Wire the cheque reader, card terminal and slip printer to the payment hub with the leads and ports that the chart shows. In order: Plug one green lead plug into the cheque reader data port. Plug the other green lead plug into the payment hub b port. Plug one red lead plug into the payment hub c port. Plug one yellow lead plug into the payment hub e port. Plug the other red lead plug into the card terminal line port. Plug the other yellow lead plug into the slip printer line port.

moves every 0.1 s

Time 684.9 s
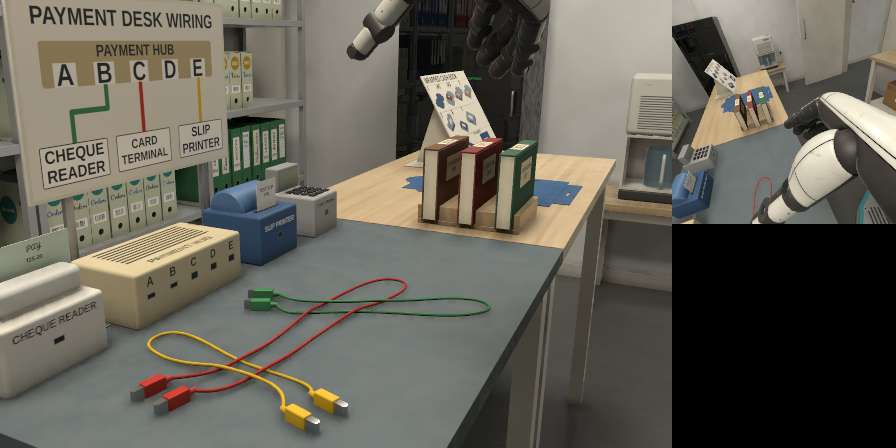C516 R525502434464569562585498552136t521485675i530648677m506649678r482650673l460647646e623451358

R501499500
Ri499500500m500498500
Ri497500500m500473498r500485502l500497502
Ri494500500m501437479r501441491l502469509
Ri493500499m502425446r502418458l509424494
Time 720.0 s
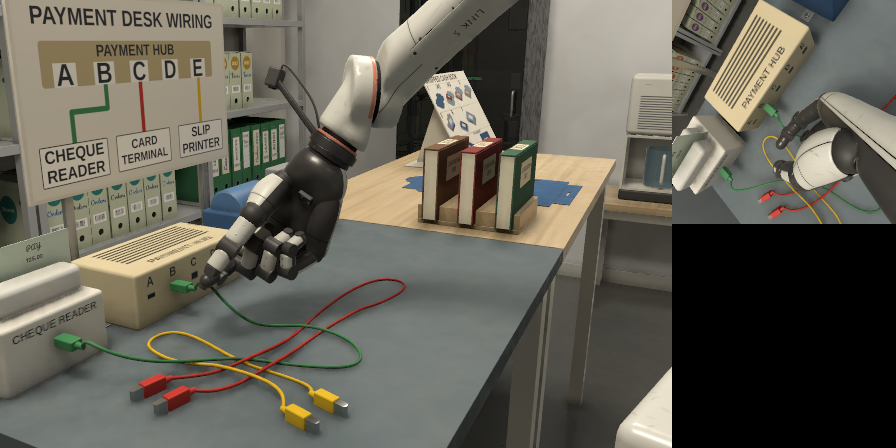C516 R463569440439546435486574566001t519559676i530599678m509564589r486561579l470559572e584459412

R502500486515491505500
R502500485515490506500
R502500485515490506500
R502501485515490506500
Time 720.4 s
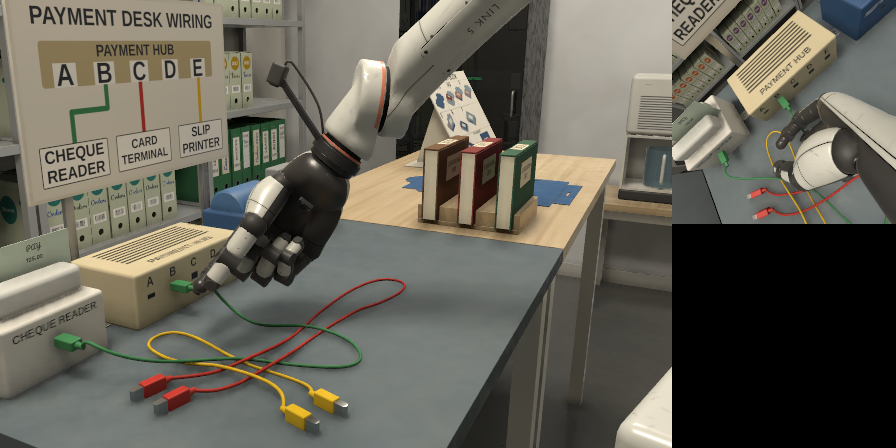C516 R464570433445555438469556577001t519559676i530599678m509564589r486561579l470559572e586457407

R502500485515490506500
R502500485515490506500
R502500486514491505500
R502501487512491505500
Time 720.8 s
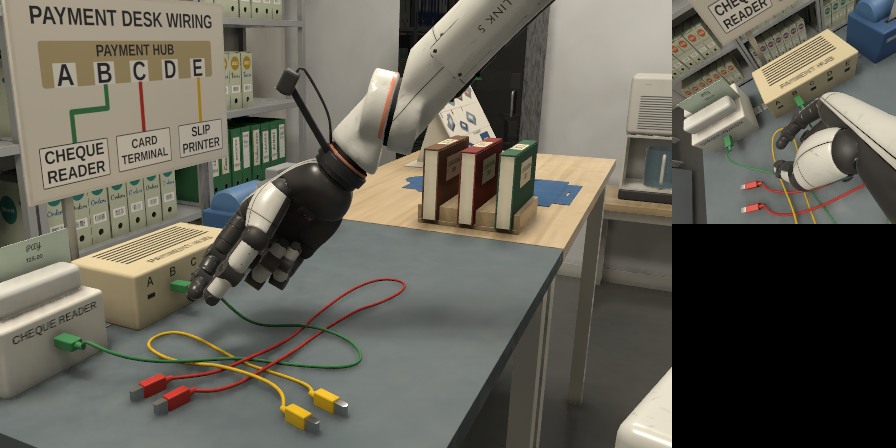C516 R464571427448564443454534582001t519559676i530599678m509564589r486561579l470559572e589456404

R502501487511491505500
R503501488511492505500
R502499488511493505500
R502500488511492504500
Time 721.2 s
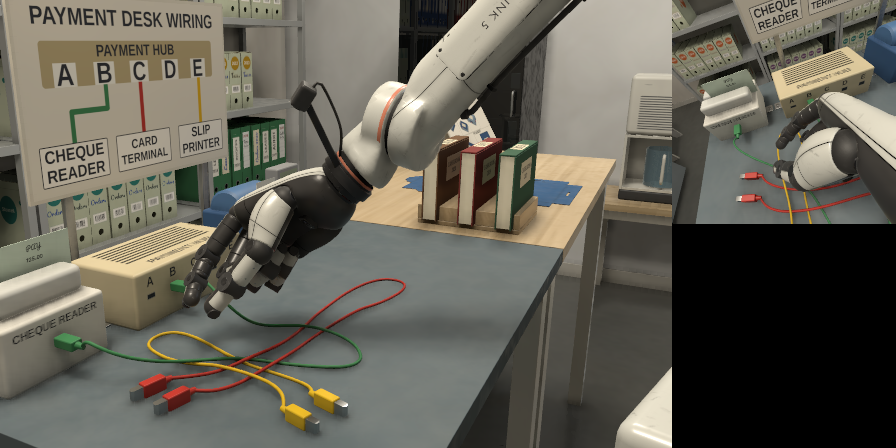C516 R465572422450570449442517580001t519559676i530599678m509564589r486561579l470559572e590455402

R502501488511492504500
R501506488510492504500
R498515486509494504500
R496519489506496503500
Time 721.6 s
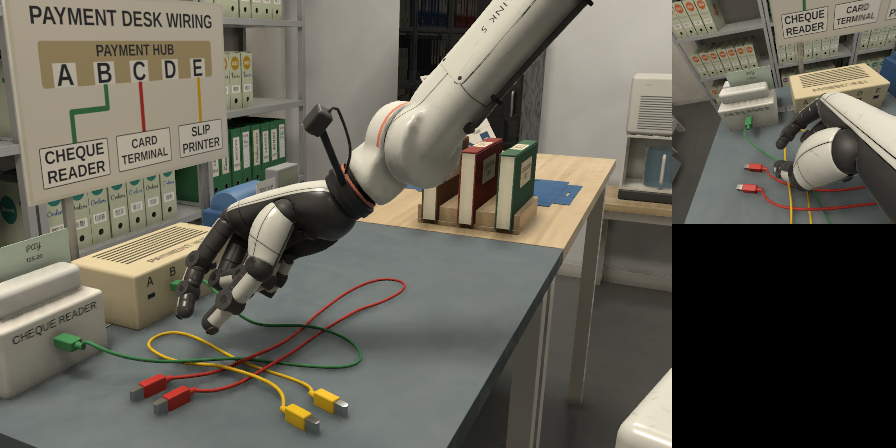C516 R464575417452575455433501574001t519559676i530599678m509564589r486561579l470559572e588456401

R498512494
hold
hold
hold
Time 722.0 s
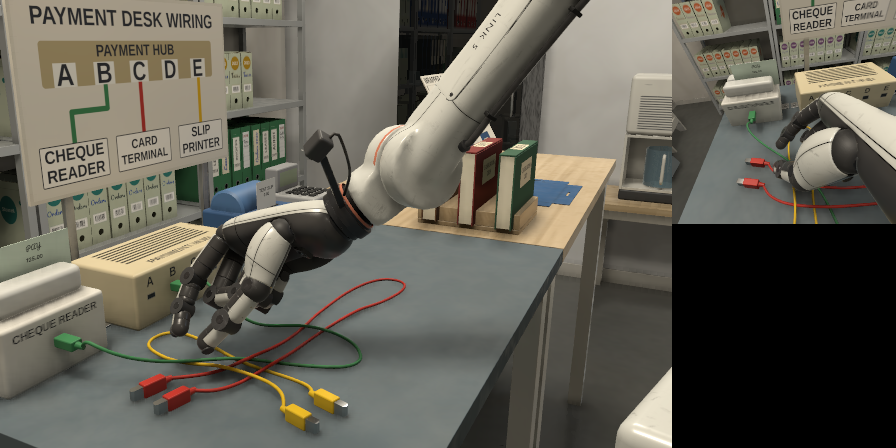C516 R464578416451575456432499573001t519559676i530599678m509564589r486561579l470559572e585457401

R493501493
R485504485500499500500
R482512482500498500500
R485517485500498500500
